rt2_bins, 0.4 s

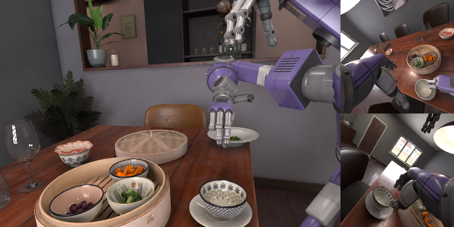R 476 -120 920, 32 32 -89, 63 63 46, 38, tips 15 21 125, 24 73 125, 6 74 126, -10 40 66. L 485 -22 1169, 0 0 -100, -100 0 0, 96, tips 15 12 123, 21 -106 124, 4 -106 125, -13 -107 122. Camera 828 317 1126, -40 -89 -22, -91 42 -5

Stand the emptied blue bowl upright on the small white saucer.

1 128 128 128 128 128 128 154 128 128 128 128 128 128 128 128 128 128 128 128 128 128 128 128 128 128 0 128 128 128 128 128 128 128 128 128 128 128 128
